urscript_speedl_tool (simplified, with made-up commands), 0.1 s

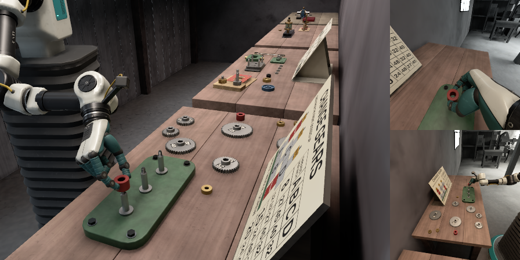R -172 384 557, 51 83 -21, -38 0 -92, 16, tips 15 25 124, 15 67 125, 7 45 63, -10 42 56, -22 42 51. Base. Camera 1354, -1 44 90, 100 3 0

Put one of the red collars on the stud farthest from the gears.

speedl(in_tool([-0.025, 0.002, 0.041, 0.00, 0.00, 0.00]), a=5)
rq_move(255)
set_thumb([0.000, 0.000, 0.000])
set_index([0.000, 0.000, 0.000])
set_middle([0.000, 0.000, 0.000])
set_ring([0.000, 0.000, 0.000])
set_little([0.000, 0.000, 0.000])
set_base([0.000, 0.000, 0.00])
